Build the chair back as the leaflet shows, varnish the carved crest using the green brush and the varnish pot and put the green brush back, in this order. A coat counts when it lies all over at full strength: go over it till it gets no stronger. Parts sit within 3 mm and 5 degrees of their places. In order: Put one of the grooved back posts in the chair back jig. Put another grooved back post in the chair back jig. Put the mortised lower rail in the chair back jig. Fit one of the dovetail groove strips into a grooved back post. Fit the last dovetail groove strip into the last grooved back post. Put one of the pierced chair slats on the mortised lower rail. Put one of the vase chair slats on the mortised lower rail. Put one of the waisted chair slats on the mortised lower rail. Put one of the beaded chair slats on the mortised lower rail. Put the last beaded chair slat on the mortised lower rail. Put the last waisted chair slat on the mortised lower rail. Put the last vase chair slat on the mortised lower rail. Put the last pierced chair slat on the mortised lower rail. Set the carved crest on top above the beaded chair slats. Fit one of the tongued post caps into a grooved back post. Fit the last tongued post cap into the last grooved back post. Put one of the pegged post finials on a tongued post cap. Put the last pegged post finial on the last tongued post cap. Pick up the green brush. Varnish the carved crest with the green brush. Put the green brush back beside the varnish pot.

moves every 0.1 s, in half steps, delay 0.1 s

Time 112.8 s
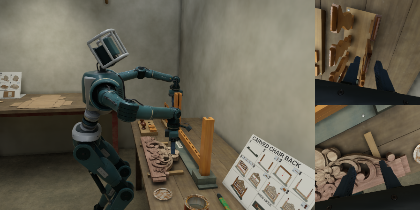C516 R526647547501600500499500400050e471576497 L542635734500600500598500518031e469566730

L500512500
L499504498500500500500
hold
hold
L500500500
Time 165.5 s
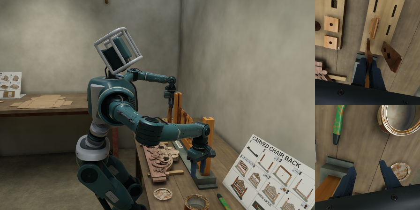C516 R551647489500600500423500437050e497576440 L531627696501600500598499518009e456565695

L475416447
L471426419
L473444399
L481462385
L493478378e529472487
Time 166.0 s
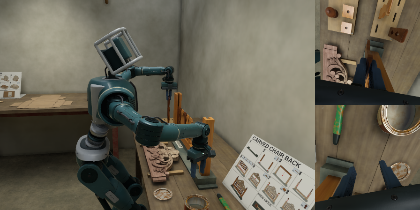C516 R551647489501600500423500437050e496576440 L525607676501600501598499518009e452560695

L503486376498498501500e544466481
L511492373e558464473
L513498373e568466465
L515500374e573466456
L519502372e580466445
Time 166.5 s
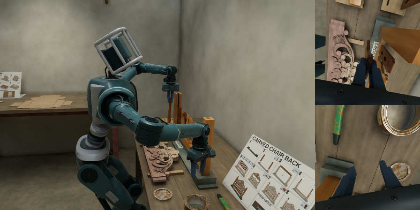C516 R551647489500600500423500437050e497576440 L527604643501600500598499519009e465551689

L520504376e579470439
L520506374e580474430
L521506374e578478420
L524506375e575484413
L531508376e572490405
